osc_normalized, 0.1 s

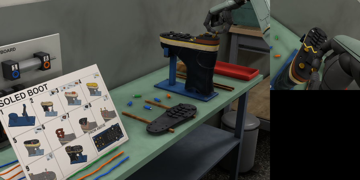R 608 -88 1082, 3 2 -100, 96 27 4, 1, tips 21 41 129, 29 69 132, 8 54 75, -14 51 67. Base. Camera -459 1106 1453, 76 -53 -38, -58 -82 0

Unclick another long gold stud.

[0.001, 0.000, 0.018, 0.000, 0.000, 0.000, 0.97, 0.003, -0.010, -0.004, 0.000, 0.000, 0.000, 0.000, 0.000, 0.000, 0.000, 0.000, 0.000, 0.000, 0.000, 0.000]
